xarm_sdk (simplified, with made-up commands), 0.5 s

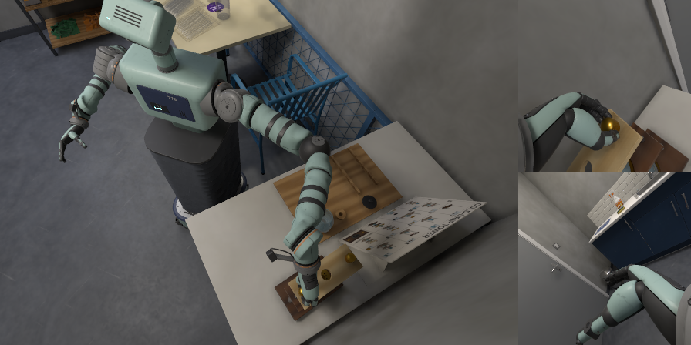R 296 -334 197, 67 73 -10, 69 -67 -28, 81, tips 13 -10 103, 18 89 104, 3 90 105. L 509 602 303, -1 0 -100, -78 -62 1, 18, tips 15 -25 104, 20 -56 105, 5 -55 105. Base. Camera 628 492 1115, -46 -13 -88, -31 95 3
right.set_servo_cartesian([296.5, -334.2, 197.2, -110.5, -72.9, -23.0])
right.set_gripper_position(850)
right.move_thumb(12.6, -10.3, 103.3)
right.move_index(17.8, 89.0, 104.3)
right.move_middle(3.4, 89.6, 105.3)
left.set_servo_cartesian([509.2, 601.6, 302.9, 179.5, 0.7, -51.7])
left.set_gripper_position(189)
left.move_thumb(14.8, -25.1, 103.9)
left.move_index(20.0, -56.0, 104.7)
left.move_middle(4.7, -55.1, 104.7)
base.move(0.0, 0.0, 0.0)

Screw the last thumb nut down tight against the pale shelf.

right.set_servo_cartesian([296.9, -333.9, 197.3, -110.4, -72.9, -23.0])
left.set_servo_cartesian([510.0, 603.0, 303.3, 179.9, -0.2, -112.1])
left.set_gripper_position(32)
left.move_thumb(12.0, -35.7, 101.1)
left.move_index(19.6, -51.3, 103.8)
left.move_middle(4.7, -49.9, 103.0)
